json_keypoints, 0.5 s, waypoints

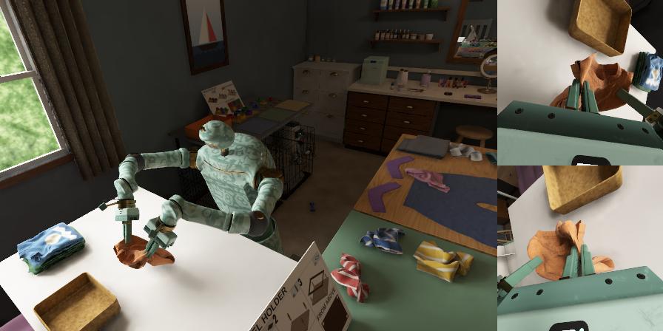R 705 -66 143, 47 36 -81, 0 -91 -40, 6. L 703 63 144, 47 -37 -80, -1 -91 41, 6. Base. Camera 1099 845 920, -69 -53 -49, -58 81 -6
{"right": {"points": [648.5, -108.5, 239.8, 704.8, -53.7, 148.1, 704.8, -77.6, 137.6]}, "left": {"points": [646.8, 107.2, 240.3, 703.2, 51.3, 149.4, 703.5, 75.1, 138.6]}, "base": [0.0, 0.0, 0.000]}

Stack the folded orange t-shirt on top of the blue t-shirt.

{"right": {"points": [639.4, -106.4, 316.7, 704.2, -53.9, 229.5, 704.2, -77.1, 219.2]}, "left": {"points": [638.0, 104.0, 317.2, 702.7, 50.8, 230.3, 702.9, 73.9, 220.0]}, "base": [-0.1, 0.1, 0.000]}
